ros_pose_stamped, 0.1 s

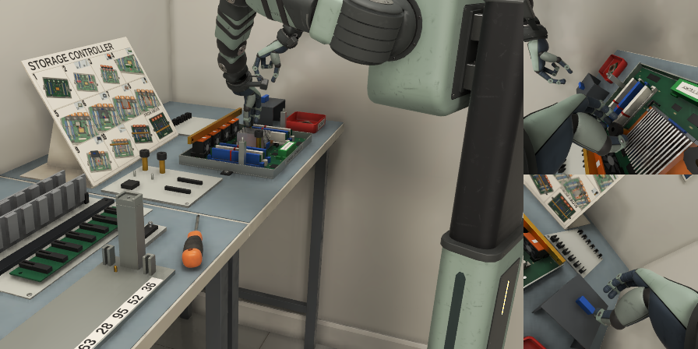R 669 -253 136, 1 0 -100, 94 35 1, 28, tips 12 19 104, 20 60 105, 5 59 105, -8 34 56. L 554 -58 65, -1 0 -100, -34 94 0, 29, tips 12 -18 104, 18 -59 105, 3 -60 105, -10 -61 102. Base. Camera -434 1052 481, 61 -71 -36, -75 -66 2
right_pose: {position: {x: 0.6693, y: -0.2525, z: 0.1355}, orientation: {x: 0.572, y: 0.820, z: 0.005, w: 0.004}}
right_gripper: {position: 0.0277}
right_thumb: {thumb_x: 0.0125, thumb_y: 0.0192, thumb_z: 0.1042}
right_index: {index_x: 0.0198, index_y: 0.0596, index_z: 0.1052}
right_middle: {middle_x: 0.0051, middle_y: 0.0593, middle_z: 0.1051}
right_ring: {ring_x: -0.0082, ring_y: 0.0335, ring_z: 0.0560}
left_pose: {position: {x: 0.5536, y: -0.0578, z: 0.0650}, orientation: {x: 0.175, y: -0.985, z: 0.001, w: 0.005}}
left_gripper: {position: 0.0291}
left_thumb: {thumb_x: 0.0122, thumb_y: -0.0179, thumb_z: 0.1042}
left_index: {index_x: 0.0177, index_y: -0.0589, index_z: 0.1052}
left_middle: {middle_x: 0.0027, middle_y: -0.0603, middle_z: 0.1054}
left_ring: {ring_x: -0.0104, ring_y: -0.0613, ring_z: 0.1022}
base: {forward: 0.0000, left: 0.0000, turn_left: 0.000}

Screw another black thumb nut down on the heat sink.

right_pose: {position: {x: 0.6734, y: -0.2504, z: 0.1330}, orientation: {x: 0.572, y: 0.820, z: 0.003, w: 0.003}}
right_gripper: {position: 0.0280}
right_thumb: {thumb_x: 0.0125, thumb_y: 0.0191, thumb_z: 0.1042}
right_index: {index_x: 0.0198, index_y: 0.0603, index_z: 0.1051}
right_middle: {middle_x: 0.0051, middle_y: 0.0594, middle_z: 0.1050}
right_ring: {ring_x: -0.0082, ring_y: 0.0335, ring_z: 0.0563}
left_pose: {position: {x: 0.5594, y: -0.0561, z: 0.0632}, orientation: {x: 0.174, y: -0.985, z: 0.001, w: 0.005}}
left_gripper: {position: 0.0298}
left_thumb: {thumb_x: 0.0115, thumb_y: -0.0185, thumb_z: 0.1041}
left_index: {index_x: 0.0180, index_y: -0.0600, index_z: 0.1055}
left_middle: {middle_x: 0.0032, middle_y: -0.0608, middle_z: 0.1055}
left_ring: {ring_x: -0.0103, ring_y: -0.0610, ring_z: 0.1022}
base: {forward: 0.0003, left: 0.0001, turn_left: 0.001}
